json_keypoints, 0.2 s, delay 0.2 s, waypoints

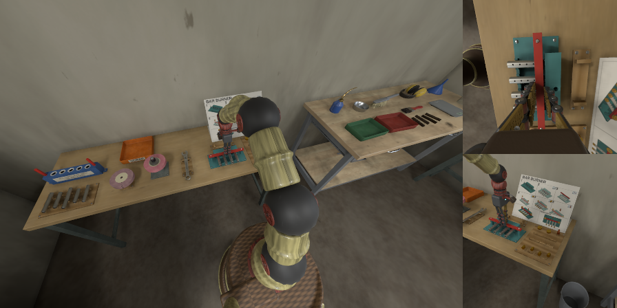R 663 -42 65, 0 0 -100, 100 -8 0, 18. Camera 51 163 841, 58 -23 -78, -36 -93 0
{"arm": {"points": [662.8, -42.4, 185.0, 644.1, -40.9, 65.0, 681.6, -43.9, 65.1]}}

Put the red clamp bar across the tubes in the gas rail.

{"arm": {"points": [661.8, -41.9, 183.2, 652.0, -41.4, 63.2, 672.2, -42.8, 63.2]}}
